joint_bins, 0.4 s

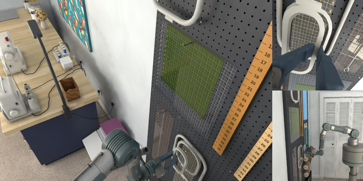R joints -59 70 104 13 -85 -1, 443 588 1101, 69 72 0, -72 69 0, 11. Torso joints 443. Camera 386 -44 2148, -18 70 -69, 97 25 1

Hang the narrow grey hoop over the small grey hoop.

130 130 118 126 136 126 1 128
